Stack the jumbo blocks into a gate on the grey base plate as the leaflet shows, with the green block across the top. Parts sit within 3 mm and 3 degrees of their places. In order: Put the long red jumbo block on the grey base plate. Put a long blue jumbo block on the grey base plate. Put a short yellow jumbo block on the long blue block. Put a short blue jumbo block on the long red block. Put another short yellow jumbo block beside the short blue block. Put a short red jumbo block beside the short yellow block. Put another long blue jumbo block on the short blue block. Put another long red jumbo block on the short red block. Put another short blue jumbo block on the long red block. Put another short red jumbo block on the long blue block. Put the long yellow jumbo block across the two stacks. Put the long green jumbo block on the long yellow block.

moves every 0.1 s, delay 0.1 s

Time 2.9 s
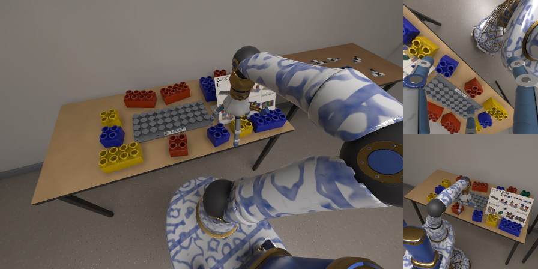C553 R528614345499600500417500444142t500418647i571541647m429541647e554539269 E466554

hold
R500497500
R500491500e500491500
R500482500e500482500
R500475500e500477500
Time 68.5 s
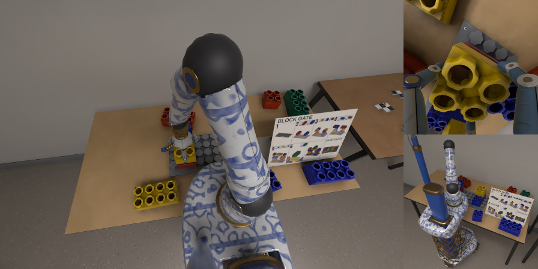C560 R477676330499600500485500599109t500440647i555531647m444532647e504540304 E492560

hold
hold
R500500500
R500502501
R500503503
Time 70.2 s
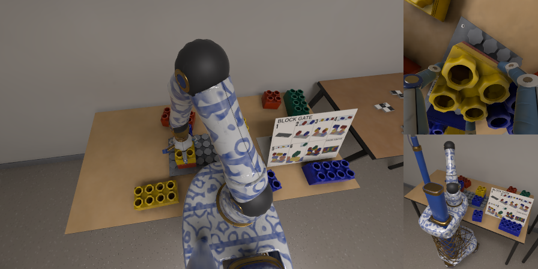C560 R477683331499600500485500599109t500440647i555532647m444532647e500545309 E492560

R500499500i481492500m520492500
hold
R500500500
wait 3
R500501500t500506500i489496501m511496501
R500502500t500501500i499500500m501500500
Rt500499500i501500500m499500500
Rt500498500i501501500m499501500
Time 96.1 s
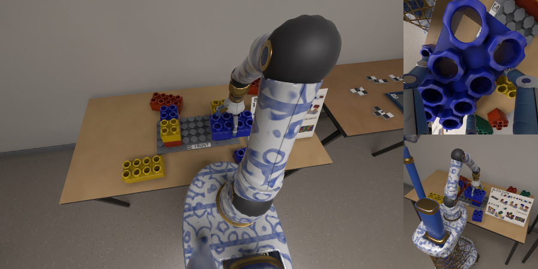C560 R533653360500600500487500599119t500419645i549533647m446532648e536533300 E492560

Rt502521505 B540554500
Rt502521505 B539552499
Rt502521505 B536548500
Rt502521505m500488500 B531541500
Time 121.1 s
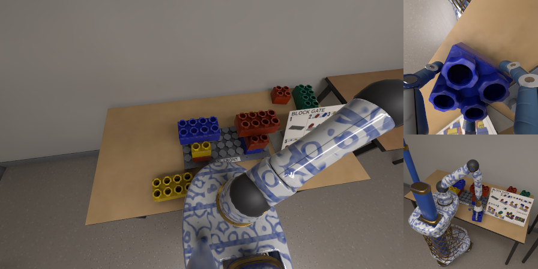C560 R602701308500600500465500594114t500438646i558533647m442533646e590558301 E492560

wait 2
Rt500497500i499499500m502499500
Rt500503501i492495501m509495501
Rt500509501i484491501m516491501
Rt500514501i480489501m521489501
Rt500513500i480490501
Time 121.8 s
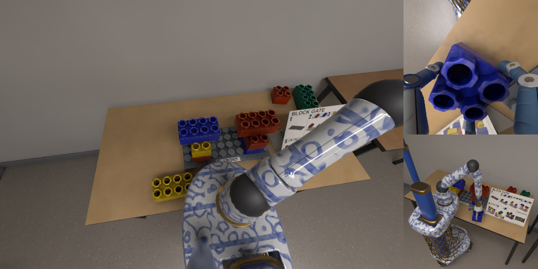C560 R602701308500600500465500594109t500440647i556531647m445531647e590558301 E492560

hold
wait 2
R500493501
R499483503
R498469507
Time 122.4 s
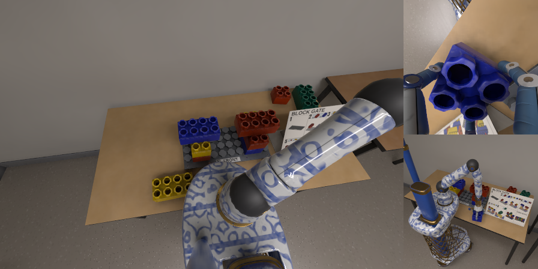C560 R602698309500600500465500594109t500440647i556531647m445531647e588556300 E492560

R497458512500501500500
R497452518500502500500
R495452522500502500500
R495452525500503500500
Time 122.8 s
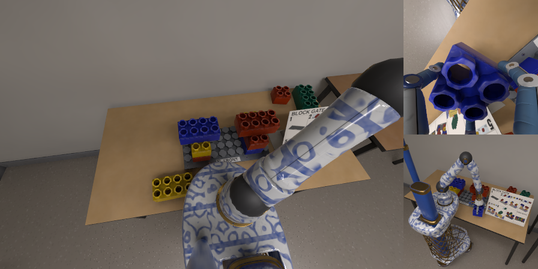C560 R601682314501600500467500594109t500440647i556531647m445531647e577545298 E492560

R494451526
R494451526500503501500
R494452526500503501500
R494453527
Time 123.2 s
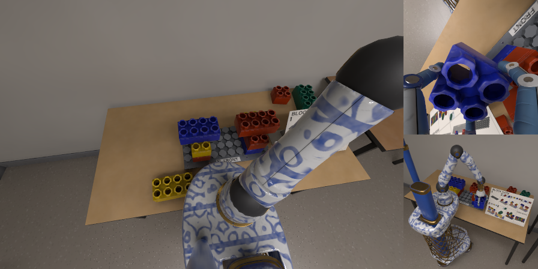C560 R598662325501600500471500596109t500440647i556531647m445531647e561535293 E492560

R493454528500502500500
R491457532500503500500
R489462537500504501500
R487473544500504501500
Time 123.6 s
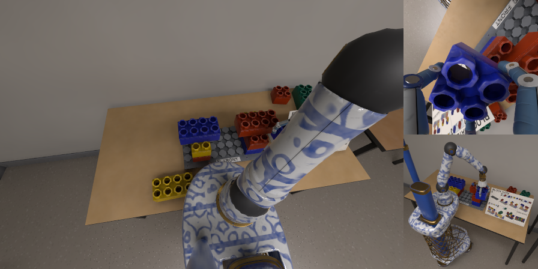C560 R594643337501600500475500597109t500440647i556531647m445531647e551531289 E492560

R485483549500505500500i480491501m520491501
R482491551500505500500
R481495549500504500500
R484504540501504500500
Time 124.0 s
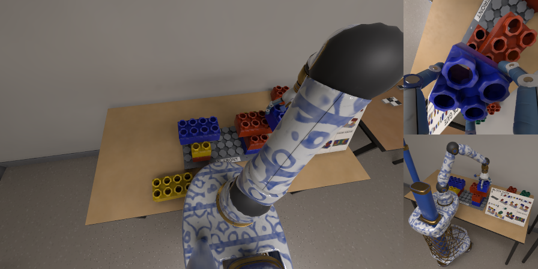C560 R587636357500600500481501598109t500440647i556532647m445531647e550533295 E492560

R488513530
R494515517
R497512508501501500500
R499506502
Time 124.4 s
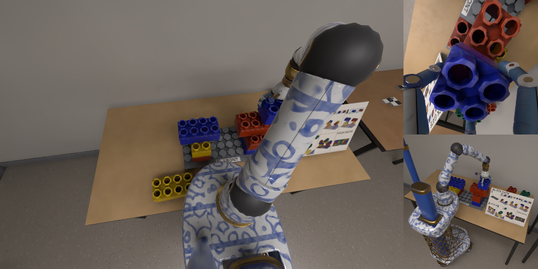C560 R583641368500600500484500599109t500440647i556532647m445531647e552537304 E492560

hold
hold
hold
R500502500
R500504500500499501500t500511500i479491500m520492500
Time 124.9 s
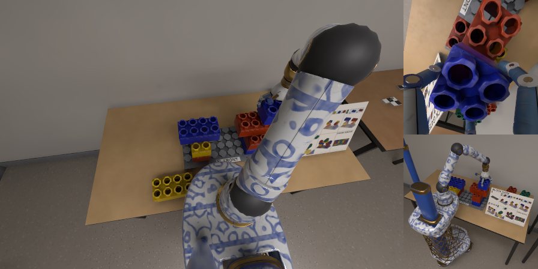C560 R583642368500600500485500599109t500440647i556532647m445531647e552537305 E492560

R500505500
R500505499
R500506499
R500506500
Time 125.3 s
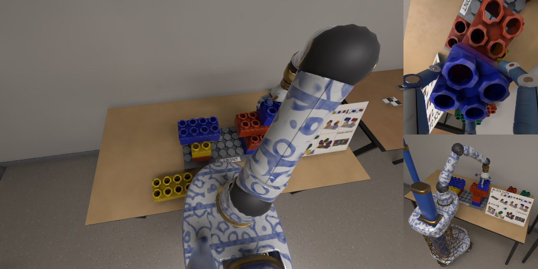C560 R583645368499600500484500599109t500440647i556532647m445531647e553538306 E492560

R500506500
R500505500
R500505500
R500505500
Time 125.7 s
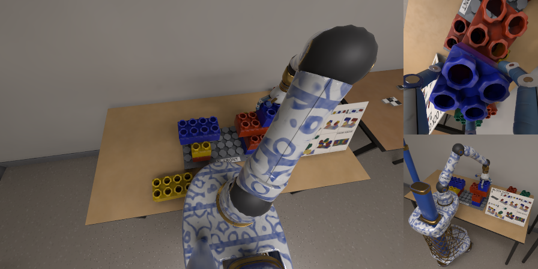C560 R583647368499600500484500599109t500440647i556532647m445531647e553539307 E492560

R500506500
R500505500
R500503500
R500499500
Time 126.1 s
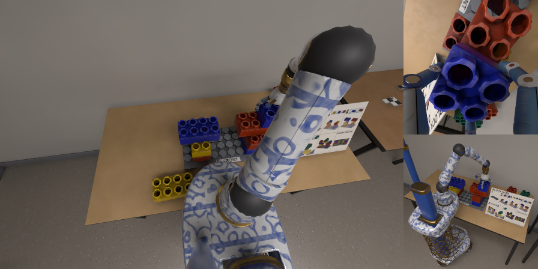C560 R583649368500600500484500599109t500440647i556532647m445531647e554539308 E492560

hold
R500500500
Ri479492500m521492500
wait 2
R500501500t500508500i484494501m516494501
R500502500t500503500i495498501m505498501
R500502500500500500500t500499500i501500500m499500500
Rt500499500i501501500m499501500
Rt500498500i501501500m499501500
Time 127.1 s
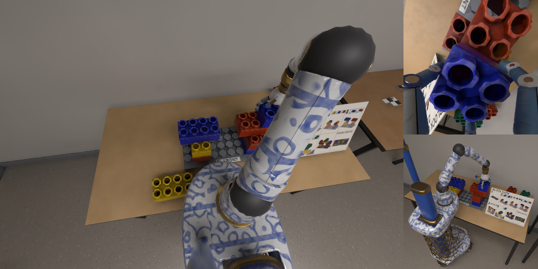C560 R583649368500600501484499599112t500439647i558533647m443532647e554539308 E492560

Rt500497500i502501500m498501500
Rt500492500i505503500m495503500
Rt500487500i509506500m490506500
Rt500486500i510506500m490506500
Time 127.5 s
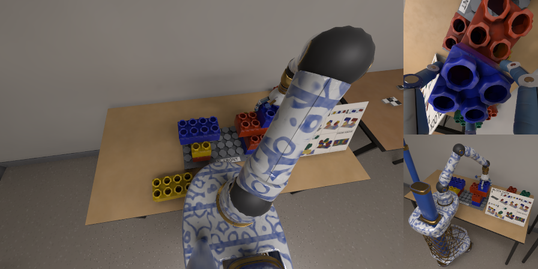C560 R583650368500600500484500599118t500436647i560534647m441533647e554540308 E492560

Ri506504500m494504500
Rt500495500
R500496500
R500489500
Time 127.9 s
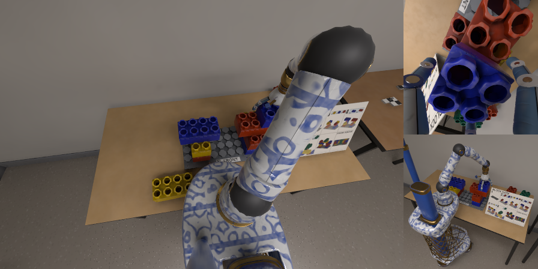C560 R583650368500600500484500599142t500422647i569540647m431539647e554540308 E492560

R500479499
R500470499
R500466500
R500468500
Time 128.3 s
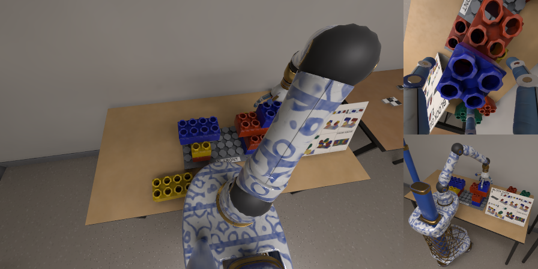C560 R583642368500600501484499599142t500421647i569540647m432539647e552537305 E492560

R500475500500500500500
R500483500
R500491500
hold
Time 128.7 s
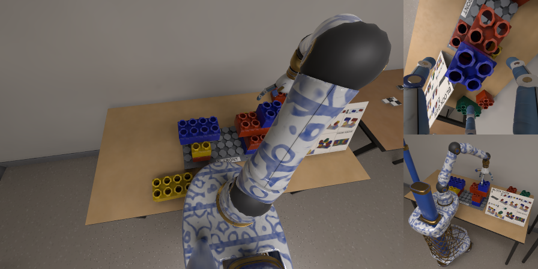C560 R583631368500600501484499599142t500421647i569540647m432539647e550535301 E492560

hold
hold
B500498500
B501492500
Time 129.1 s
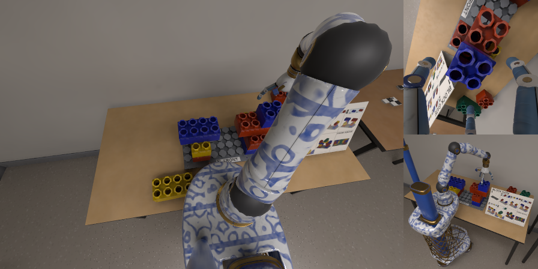C560 R583630368500600501484499599142t500421647i569540647m432539647e550535301 E492560

B503484500
B505475500
B506467500
B507459500
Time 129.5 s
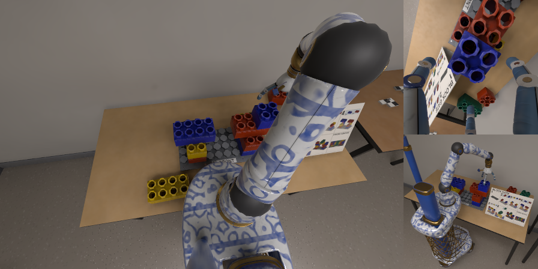C560 R583630368500600501484499599142t500421647i569540647m432539647e550535301 E492560

B509452500
B510446500
B510443500
B511439500
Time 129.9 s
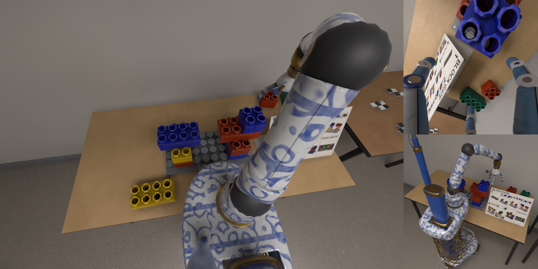C560 R583630368500600501484499599142t500421647i569540647m432539647e547535299 E492560

B512437500
B512436500
B511436500
B511438500
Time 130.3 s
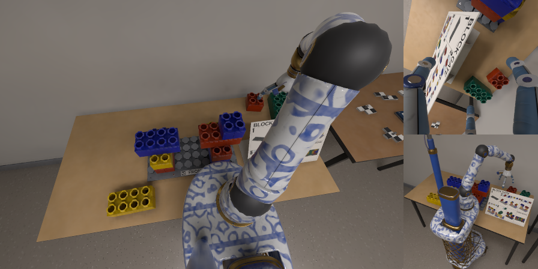C560 R583630368500600501484499599142t500421647i569540647m432539647e547535299 E492560

B510442500
B510447500
B509452500
B507458500
